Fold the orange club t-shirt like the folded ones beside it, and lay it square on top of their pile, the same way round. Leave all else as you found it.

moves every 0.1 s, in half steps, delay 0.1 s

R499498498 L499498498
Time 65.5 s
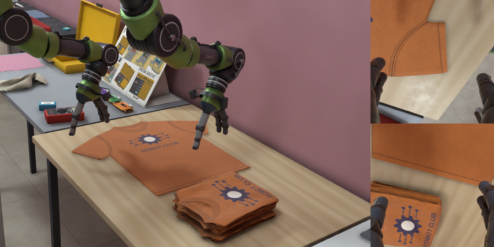C523 R525656590500600500555500583126t500425646i512574647m488574647e483569541 L427669629500600500445500417126t500575645i512426647m488426647e382580586

B503501498
B509504492
B519509483
B529513475
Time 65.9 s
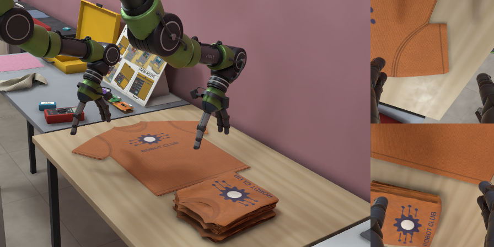C523 R526655590500600500557500583126t500425646i512574647m488574647e484569542 L429668630500600500443500418126t500575645i512426647m488426647e383580587

B538516468
B544519462
B549521457
B552522454
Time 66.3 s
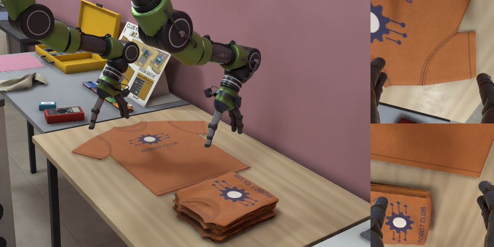C523 R536656594500600500564500577126t500425646i512574647m488574647e490568550 L444669644500600500436500423126t500575645i512426647m488426647e393580603

B554522453
B553522454
B550521456
B545519460
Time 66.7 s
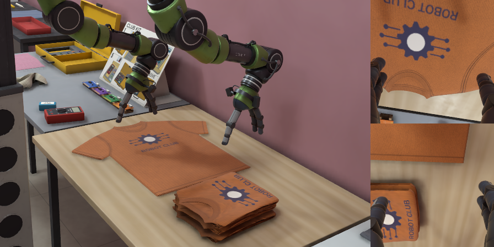C523 R551656598500600500574500567126t500425646i512574647m488574647e499569559 L466669659500600500426500433126t500575645i512426647m488426647e409580625

B539517465
B532514472
R494496494 B523510480
B513505489
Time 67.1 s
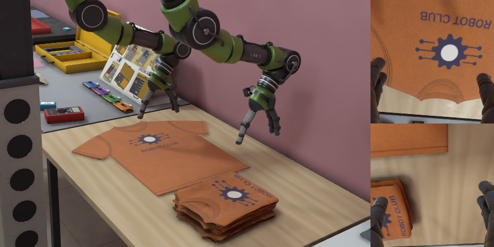C523 R562656599500600500580500560126t500425646i512574647m488574647e506569566 L483669668500600500420500440126t500575645i512426647m488426647e424580641

hold
hold
hold
hold
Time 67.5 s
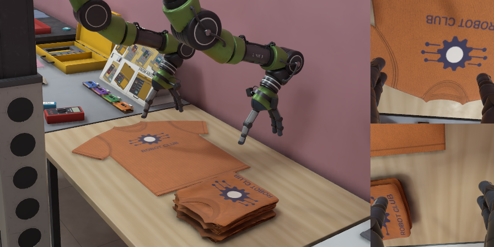C523 R563655598500600500581500559126t500425646i512574647m488574647e507570566 L485669668500600500419500441126t500575645i512426647m488426647e427580643

hold
hold
hold
hold
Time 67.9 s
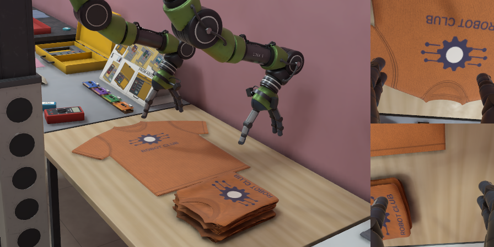C523 R563656599500600500581500559126t500425646i512574647m488574647e508569567 L486669669500600500419500441126t500575645i512426647m488426647e428580643

hold
R494498499t500503500i500497500m500497500 L496496500t500497500i500504500m500504500
R493500501t500512500i500489500m500489500 L497498505t500488500i500512500m500512500
R490504506i500488500m500488500 L497498514t500488500i500512500m500512500
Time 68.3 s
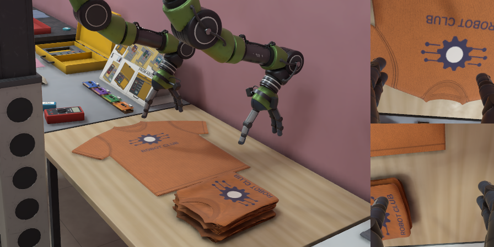C523 R563656598500600500581500559126t500427646i512572647m488572647e508569567 L485669669500600500419500441126t500573646i512429647m488429647e428580643

R485506510t500511499i500489499m500489499 L496498520t500489500i500511500m500511500
R480508512t500510499i500490499m500490499 L494496524t500489500i500511500m500511500
R475510512t500511500i500489500m500489500 L492496527t500489500i500511500m500511500
R473510512t500512500i500488500m500488500 L491496529t500489500i500511500m500511500
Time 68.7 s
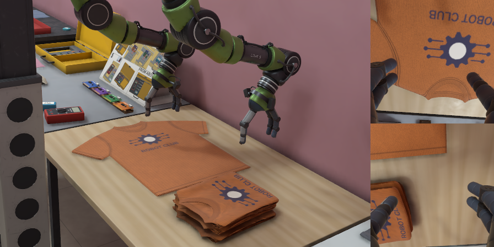C523 R561657600500600500581500559098t500442645i512557646m488557646e507569567 L485668672500600500419500441097t500558646i512444647m488444647e428579645

R472510514t500513500i500487500m500487500 L490496531t500489500i500511500m500511500
R472510514t500512500i500488500m500488500 L492496532t500489500i500511500m500511500
R472512514t500512500i500488500m500488500 L493496533t500489500i500511500m500511500
R472512514t500504500i500497500m500497500 L493494533t500489500i500511500m500511500
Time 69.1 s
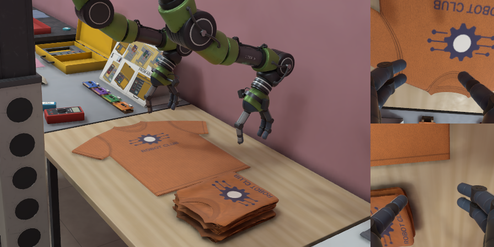C523 R557659602500600500581500559069t500457645i512542647m488542647e505571568 L484668677500600500419500441071t500545646i512457647m488457647e429579647

R472512514t500515498i500488499m500488499 L492494535t500492499i500506499m500506499
R472512514t500501500i500499500m500499500 L491494534t500498500i500502500m500502500
R472512514t500514498i500488499m500488499 L491496534t500492498i500506499m500506499
R472512514t500498501i500500501m500500501 L492496532t500482496i500514498m500514498
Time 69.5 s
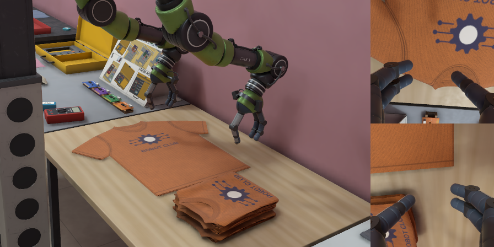C523 R553661605500600500581500559052t500466645i512534646m488534646e502572568 L483667682500600500419500441055t500536646i512464647m488464647e430578649

R472512514 L492496532t500495500i500504500m500504500
R472512514 L492494532t500506502i500497501m500497501
R472512514i500502500m500502500 L492494532t500511502
R472512514 L492494532
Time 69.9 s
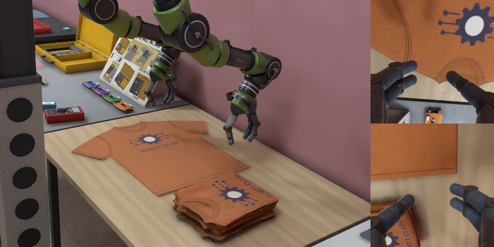C523 R549663607500600500581500559051t500465646i512534647m488534647e500573569 L482667688500600500419500441045t500531645i512469647m488469647e431576652

R473512515 L493496530
R477510513 L493496528
R480508512 L494496524
R484506509 L494496519
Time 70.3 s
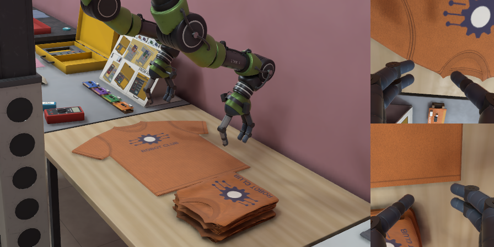C523 R545665610500600500581500559052t500465646i512534647m488534647e499573570 L481667693500600500419500441052t500536645i512466647m488466647e432575655

R486504504 L495496513
hold
hold
R498498499 L498498499
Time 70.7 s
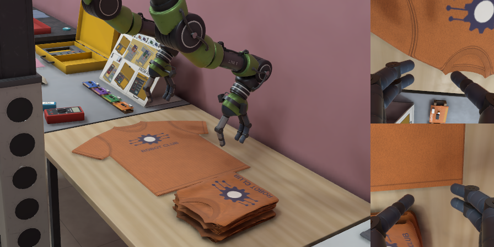C523 R543666611500600500581500559052t500465646i512534647m488534647e498573570 L481666695500600500419500441052t500536645i512466647m488466647e433574657

hold
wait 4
R496496498 L496496498
L496496495
hold
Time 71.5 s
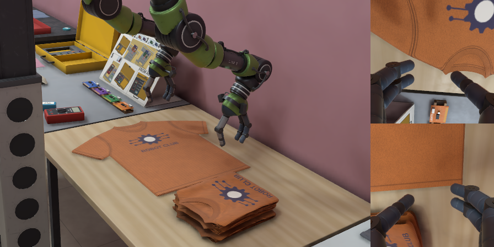C523 R543666611500600500581500559052t500465646i512534647m488534647e498573570 L481666695500600500419500441052t500536645i512466647m488466647e433574657

R497496496
R497498496 L498498499
hold
hold
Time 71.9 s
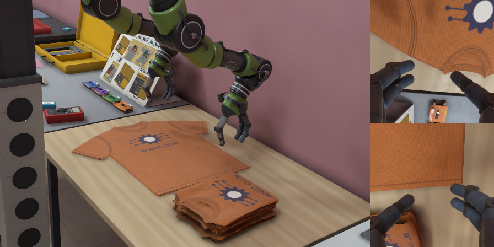C523 R543666611500600500581500559052t500465646i512534647m488534647e497574570 L480666695500600500419500441052t500536645i512466647m488466647e432574657

R498502499 L498502499
R498514499e503514504 L498514499e504514502
R498532499e503534504 L498532499e504534502
R498552499e503550504 L499552497e504550502
R498566499e506554506 L499566497e506554506
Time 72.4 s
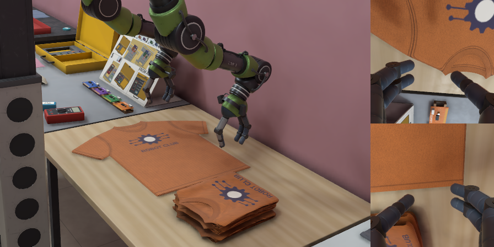C523 R543668611500600500581500559052t500465646i512534647m488534647e498575570 L480668695500600500419500441052t500536645i512466647m488466647e433576657

R498570499e510552508 L499570497e510552508
R499566497e508552507 L498566499e508552507
R499554497e502556501 L498554499e502556501
R499536497e497554496 L498538499e496554498
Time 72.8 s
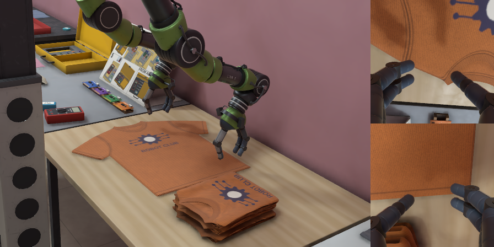C523 R543679611500600500581500559052t500465646i512534647m488534647e498584571 L480679695500600500419500441052t500536645i512466647m488466647e433585657

hold
R498506499
hold
L498498499
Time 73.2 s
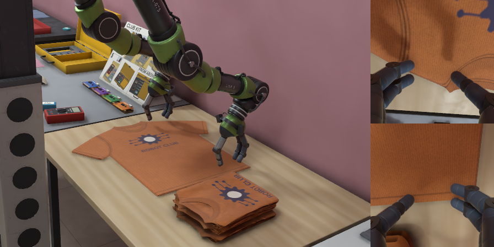C523 R543684611500600500581500559052t500465646i512534647m488534647e497592570 L480684695500600500419500441052t500536645i512466647m488466647e432592657

hold
hold
R498500499501498498500 L498502499501498498500
R498504499 L499504497
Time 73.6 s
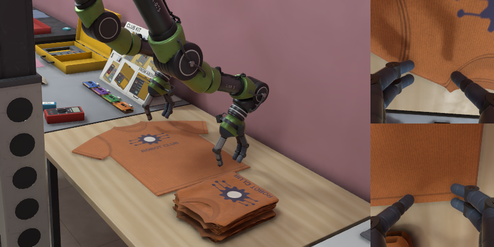C523 R543684611500600500581500559052t500465646i512534647m488534647e497592570 L480684695500600500419500441052t500536645i512466647m488466647e432592657

R496508498 L499508497
R499512497501500498500 L499510497501500498500
R499512497 L501512498
R500514500 L501514498501500498500
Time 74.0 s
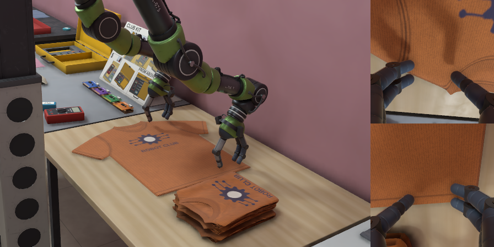C523 R543686611501600500580499560052t500465646i512534647m488534647e497592570 L480686695501600500420501440052t500536645i512466647m488466647e433592657

R500514500501500498500 L501514498
R500514500 L499514497501500498500
R500514500504500497500 L499512497504500497500
R498512499 L498512499
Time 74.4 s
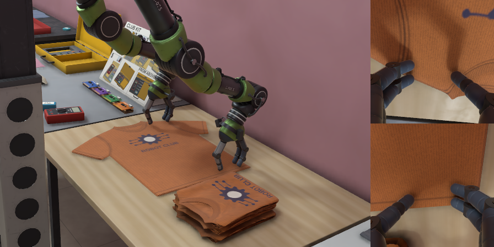C523 R543688611501600501580498560052t500465646i512534647m488534647e499591571 L481688695502600501420502440052t500536645i512466647m488466647e434591658

R498512499 L498510499
R497508496501500498500 L498508499501500498500
hold
Rt500499500 L498504499
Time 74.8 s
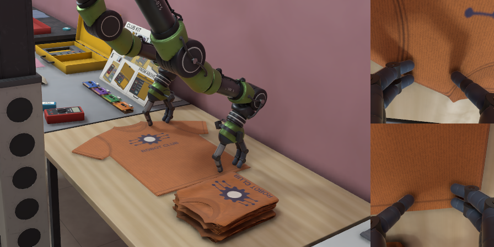C523 R543689611502600502580497560052t500465645i512534647m488534647e499590572 L481689695502600502420503440052t500536645i512466647m488466647e434591658

R498504499
hold
hold
hold
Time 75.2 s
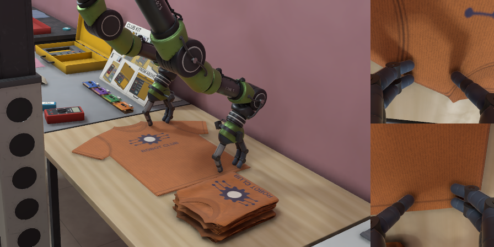C523 R543690611502600502580497560052t500465645i512534647m488534647e499590572 L481690695502600502420503440052t500536645i512466647m488466647e434591658

R499506497 L498506499t500499501
Ri500499500m500499500 Lt500497501i500502500m500502500
R499508497t500507499i500494499m500494499 L498508499t500493499i500506499m500506499
R498510499t500515497i500488498m500488498 Lt500484496i500513497m500513497
Rt500526492i500479495m500479495 L500510500t500472491i500522494m500521494
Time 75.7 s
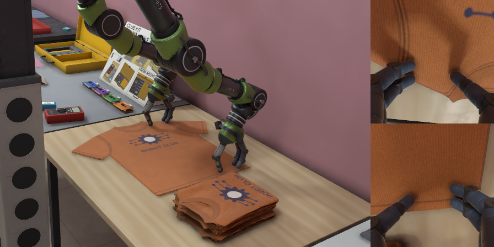C523 R543690611502600502580497560048t500467645i512532646m488532646e500590572 L481690695502600502420503440047t500533645i512469646m488469646e435590659

Rt500532488i500475492m500475492 Lt500469488i500525492m500525492
Rt500523491i500480494m500480494 Lt500479493i500519495m500518495
Rt500509498i500490498m500490498 Lt500493499i500509499m500509499
Rt500498504i500498502m500497502 Lt500501504i500502502m500502502
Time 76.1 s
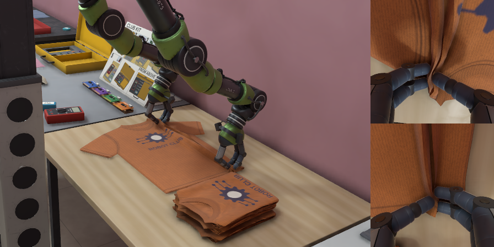C523 R544691611502600502580497560000t500495636i512511641m488511641e500589572 L481691695503600502420503440002t500508638i512489641m488489641e435590659

Rt500495506i500501503m500501503 Lt500503504i500499502m500500502
R497500496t500494505i500502502m500502502 Lt500504504i500499502m500499502
Rt500495504i500502502m500502502 Lt500504503i500498502m500498502
Rt500493503i500505502m500505502 Lt500506502i500496502m500496502
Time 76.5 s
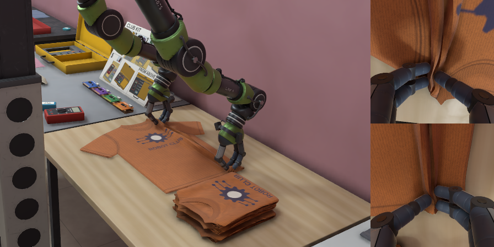C523 R543690611503600502580496560005t500490642i512512644m488512644e500590572 L481690695503600502420504440005t500511642i512489644m488489644e435590658

Rt500488503i500509502m500509502 Lt500510503i500490503m500490503
Rt500485503i500512502m500513502 Lt500513503i500487502m500487502
Rt500486503i500512502m500512502 Lt500513503i500487502m500487502
Rt500487503i500510502m500510502 Lt500513503i500489502m500489502
Rt500488503i500508502m500508502 Lt500512502i500491501m500492501
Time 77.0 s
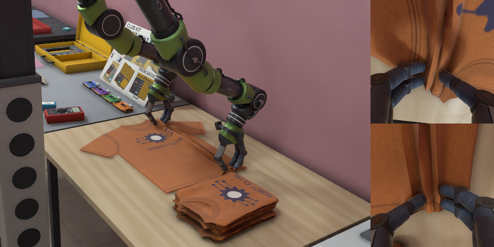C523 R544690611503600502580496560023t500481643i512521646m488521645e500590572 L481690695503600502420504440022t500519644i512480646m488479646e435590658

Rt500488503i500507502 Lt500511502i500493501m500494501
Rt500493502i500503501m500503501 Lt500506502i500497501m500498501
Rt500505499i500494498m500494498 Lt500493499i500507499m500508499
Rt500516495i500485496m500486496 Lt500481494i500517496m500518495
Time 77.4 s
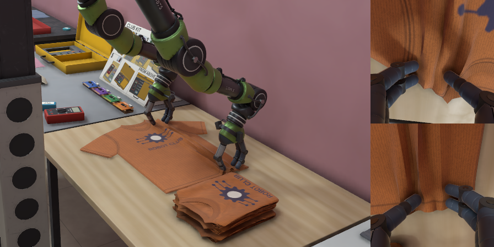C523 R544690611503600502580496560034t500476645i512526647m488527647e500589572 L482690696503600502420504440035t500525644i512472647m488473647e435590659

Rt500524490i500479493m500479493 Lt500470487i500526491m500526491
Rt500520492i500483495m500483495 Lt500476489i500521493
Rt500509497i500491498m500491498 Lt500490496i500510497m500510497
Rt500500502i500498501m500498501 Lt500496500i500505500m500504500
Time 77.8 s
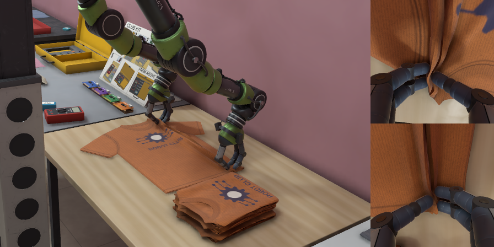C523 R543691611503600502580497560001t500494638i512511642m488512642e500590572 L481691695503600502420504440001t500507639i512488642m488489642e435590659

Rt500497504i500501502m500500502 Lt500501502i500501501m500500501
Rt500497503m500501501 Lt500502502i500500501m500499501
Rt500495503i500503502m500503502 Lt500504502i500498501m500498501
Rt500491503i500506502m500506502 Lt500508503i500494502m500494502
